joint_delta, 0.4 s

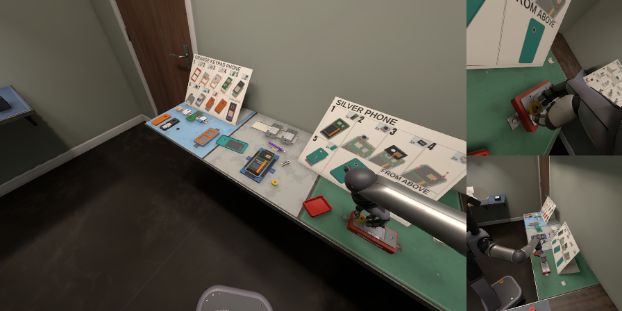R joints 114 71 51 111 -113 -101 140, 414 -372 52, 0 0 -100, -20 -98 0, 22, tips 8 22 104, 18 56 105, 4 56 106, -10 51 102. Torso joints 714. Base. Camera 129 10 587, 67 11 -73, 15 -99 0

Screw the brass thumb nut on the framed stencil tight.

R537561480566413541365510t504495500i500505500m500506500r500510500 B500500500
